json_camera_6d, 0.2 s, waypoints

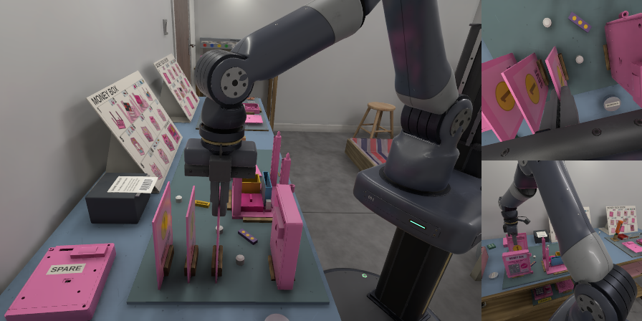R -38 83 507, -6 90 43, 100 4 5, 2. Base. Camera 443, 4 -90 -44
{"arm": {"position": [-0.038, 0.083, 0.507], "rotation": [-0.030, -0.436, 0.899, 0.998, 0.043, 0.054], "gripper": 0.002}, "base": [0.000, 0.000, 0.000]}

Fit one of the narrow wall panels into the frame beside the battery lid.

{"arm": {"position": [-0.036, 0.056, 0.495], "rotation": [-0.038, -0.437, 0.899, 0.997, 0.038, 0.061], "gripper": 0.000}, "base": [0.000, 0.000, 0.000]}
